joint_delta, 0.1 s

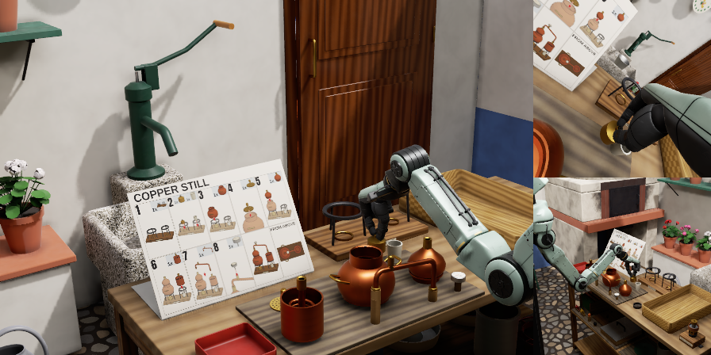R joints -53 25 98 -11 -84 3, 493 499 948, 13 -4 -99, 70 71 6, 1, tips 20 42 148, 22 70 149, 8 54 76, -14 52 67. Torso joints 653. Base. Camera -1153 192 1706, 88 32 -34, 33 -94 -3

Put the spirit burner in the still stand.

R501506503501491498499t502514495i502485495m500500500r500500500 B500500500
